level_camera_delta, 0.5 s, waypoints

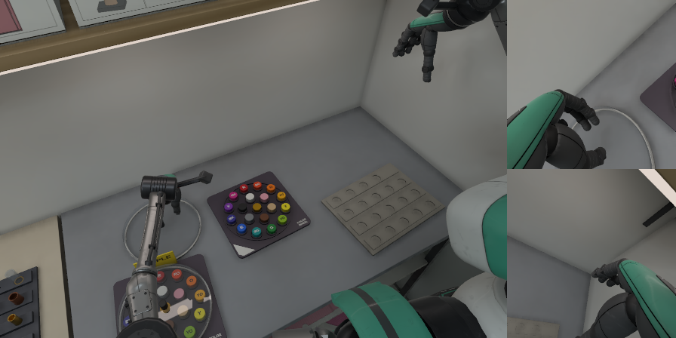R 354 397 689, 0 100 0, -24 0 97, 96, tips 15 -12 123, 21 106 124, 4 106 125, -13 107 122, -28 104 102. L -234 718 539, -1 100 0, 33 0 -94, 31, tips 15 -23 124, 24 -70 126, 6 -70 125, -10 -40 66, -21 -39 59. Base. Camera 821, -2 73 68, 100 3 0

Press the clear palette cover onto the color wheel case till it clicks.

R500500500 L447535479500500500501t500501500i500500500m500500500r500500500l501500500
